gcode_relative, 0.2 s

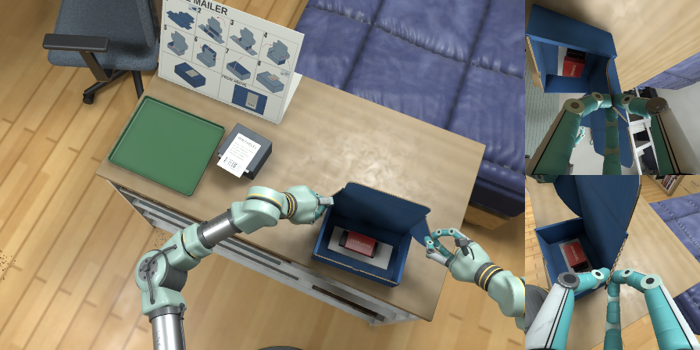R 578 -247 922, 54 57 -63, 52 -81 -28, 1, tips 0 -11 144, 5 4 142, -6 6 143. L 617 26 924, 35 -59 -73, 73 66 -18, 0, tips 0 11 144, 6 -3 143, -5 -4 142. Base. Camera 267 112 2052, 33 7 -94, 19 -98 0

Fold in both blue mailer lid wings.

T1 G91 G1 X-3.7 Y6.6 Z-0.1 A-1.5 B4.4 C-5.6 S0.0
T2 G91 G1 X-5.3 Y-6.2 Z-0.3 A2.6 B1.6 C6.4 S0.0
